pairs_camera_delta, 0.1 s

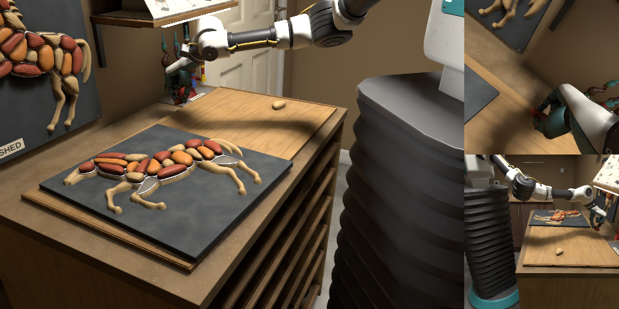R -157 -169 1163, 1 88 48, -89 -20 40, 6, tips 15 31 124, 16 61 125, 7 44 66, -10 40 59, -21 40 53. Base. Camera 471, -1 -88 -47

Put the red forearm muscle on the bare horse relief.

position x=+0 y=-13 z=-6 rotation rx=-0.1 ry=+0.0 rz=-0.1 grip=-6 thumb thumb_x=+1 thumb_y=+10 thumb_z=-3 index index_x=+1 index_y=-10 index_z=-3 middle middle_x=+0 middle_y=+0 middle_z=-2 ring ring_x=+0 ring_y=+1 ring_z=-1 little little_x=+0 little_y=+1 little_z=-1 | base forward=+0 left=+0 turn_left=+0.0
